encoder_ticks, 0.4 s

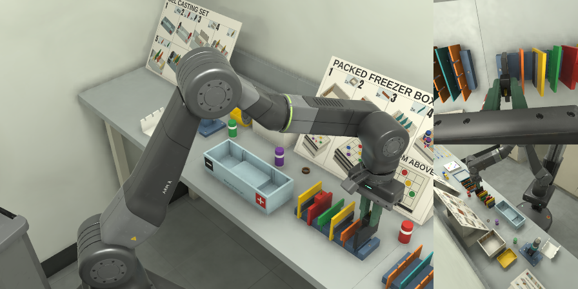R joints 44 42 66 0 73 -26, 432 -448 105, -1 0 -100, 31 95 0, 15. Torso joints 349. Camera -369 -595 906, 66 45 -60, 52 -85 -6
2545,2522,2795,2044,2875,1756,15,349

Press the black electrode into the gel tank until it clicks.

2508,2445,2768,2046,2974,1792,0,349
